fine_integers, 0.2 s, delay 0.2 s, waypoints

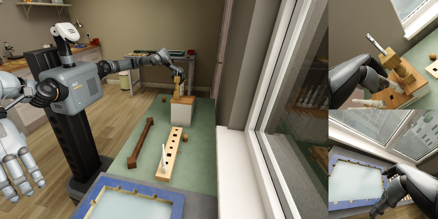R 470 -547 383, 1 0 -100, 91 -42 0, 96, tips 17 -13 122, 29 106 123, 6 107 125, -18 107 121. L 590 355 287, 4 3 -100, -99 -9 -5, 5, tips 17 -33 124, 24 -55 124, 6 -54 125, -14 -43 56. Base. Camera 872 -682 703, -30 81 -50, 94 34 -2
47020,-54682,38266,26496,16866,104,9600,1691,-1275,12192,2906,10599,12348,560,10704,12460,-1798,10686,12106,58974,35533,28743,-22803,20844,-200,543,1737,-3268,12357,2421,-5491,12404,560,-5432,12484,-1354,-4259,5621,0,0,0

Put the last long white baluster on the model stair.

47128,-54625,38268,26496,16866,79,9600,1682,-1266,12195,2905,10593,12350,560,10697,12462,-1797,10676,12109,58918,35619,26889,-22930,20954,-67,0,1788,-4478,11992,2419,-5196,12329,560,-4546,12066,-1352,-4263,5613,33,1,-1
